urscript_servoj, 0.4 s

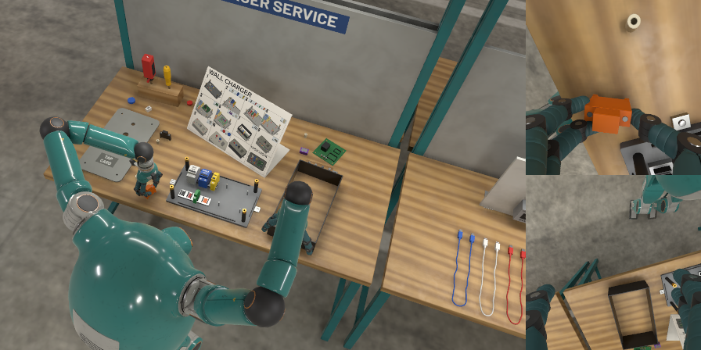R joints 24 146 4 106 -31 93 109, 285 -338 414, 0 0 -100, 0 100 0, 126, tips 0 -75 146, 12 74 147, -12 74 147. L joints 81 83 -87 125 -95 68 54, 356 287 39, 0 -1 -100, 99 -11 0, 31, tips 0 24 143, 12 -34 147, -12 -15 142. Torso joints 480. Base. Camera -414 -576 1737, 52 26 -81, 54 -84 8
servoj([0.4261, 2.5550, 0.0751, 1.8416, -0.5393, 1.6295, 1.9051]) # right
rq_move(0) # right
set_thumb([0.000, -0.075, 0.146]) # right
set_index([0.012, 0.074, 0.147]) # right
set_middle([-0.012, 0.074, 0.147]) # right
servoj([1.4167, 1.4514, -1.5231, 2.1870, -1.6555, 1.1884, 0.9482]) # left
rq_move(192) # left
set_thumb([0.000, 0.024, 0.143]) # left
set_index([0.012, -0.034, 0.147]) # left
set_middle([-0.012, -0.015, 0.142]) # left
set_torso([0.480])
set_base([0.000, 0.000, 0.0000])

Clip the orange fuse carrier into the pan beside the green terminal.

servoj([0.4274, 2.5544, 0.0742, 1.8424, -0.5396, 1.6296, 1.9053]) # right
servoj([1.4412, 1.4721, -1.5017, 2.2007, -1.6179, 1.2171, 0.9481]) # left
rq_move(226) # left
set_thumb([0.000, -0.002, 0.133]) # left
set_index([0.012, 0.005, 0.133]) # left
set_middle([-0.012, -0.012, 0.143]) # left
set_base([0.000, 0.000, -0.0001])
